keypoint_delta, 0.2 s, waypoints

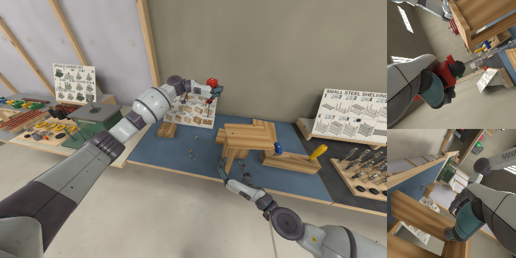R 178 501 341, 3 -2 100, -100 -2 3, 47, tips 21 24 153, 30 91 155, 6 91 155. L 155 296 669, 89 4 45, -45 11 89, 0, tips 13 -55 141, 27 -38 131, 8 -43 97. Base. Head 13 41. Camera 1442, 0 66 76, 100 0 0

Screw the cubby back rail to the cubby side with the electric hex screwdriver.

R502499499498499501498500500t500499500i500500500m500499500 L570451438501502498500501498t505479491i499504497m501504496 B500500500
